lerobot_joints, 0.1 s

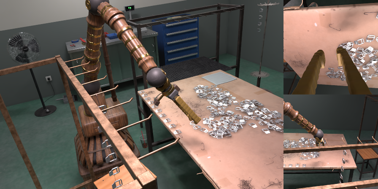R joints -20 27 106 50 37 -113, 808 445 934, 14 55 -83, -98 -2 -17, 32. Camera 1716 -97 1625, -86 25 -45, 34 93 -12
{"j1.pos": -19.9, "j2.pos": 26.8, "j3.pos": 106.4, "j4.pos": 50.4, "j5.pos": 37.4, "j6.pos": -112.6, "grip.pos": 23}

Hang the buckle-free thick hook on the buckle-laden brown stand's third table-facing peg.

{"j1.pos": -20.8, "j2.pos": 30.6, "j3.pos": 106.2, "j4.pos": 57.0, "j5.pos": 36.5, "j6.pos": -123.9, "grip.pos": 23}
